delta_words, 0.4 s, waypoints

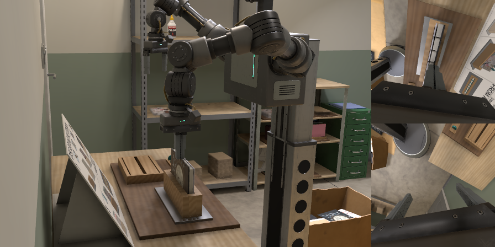R -122 242 1920, 0 100 0, -54 0 -84, 110. L -11 409 1279, 0 100 -1, -96 0 -28, 2. Base. Camera 578, 0 24 97, 100 -1 0

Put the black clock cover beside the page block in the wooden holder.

R right 0 L away 1 tipaway 0 open 16 B500500500
